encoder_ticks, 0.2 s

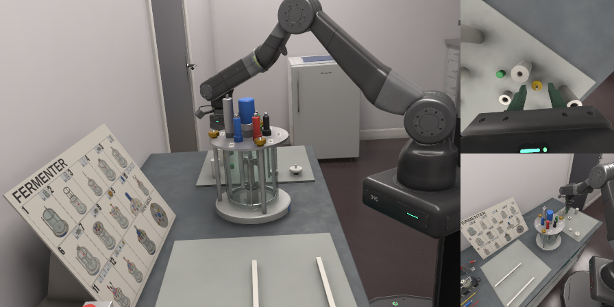R joints 53 58 60 0 63 -60, 389 -548 46, 0 0 -100, 12 -99 0, 44. Torso joints 447. Base. Camera 985 719 512, -41 -85 -32, -89 46 -8
2653,2703,2727,2049,2760,1365,44,447,0,0,2048

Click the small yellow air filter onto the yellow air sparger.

2653,2716,2732,2049,2741,1365,44,447,0,0,2048
